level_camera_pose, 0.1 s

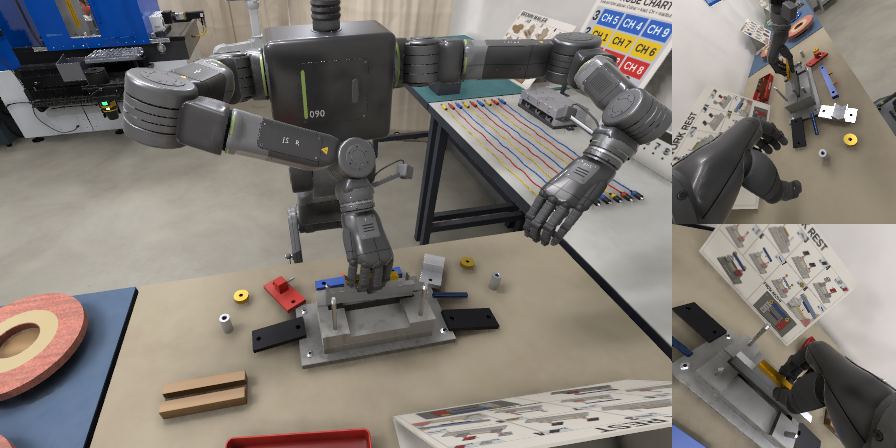R 51 511 460, -6 100 -1, 32 1 -95, 5, tips 16 35 125, 21 57 126, 5 55 126, -12 52 122, -28 52 109. L 381 451 534, -1 100 0, 87 1 50, 57, tips 15 -11 125, 21 -83 126, 4 -83 126, -13 -83 122, -28 -85 110. Base. Camera 638, -2 63 78, 100 3 0
R513628365494600499532501405005t500500500i500500500m500500500r500500500l500500500 L595613384499600500587501550057t500500500i500500500m500500500r500500500l500500500 B500500500

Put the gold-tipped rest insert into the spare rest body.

R513628365495600499534501406000t501525490i499484493m500493497r501497498 Lt500501500
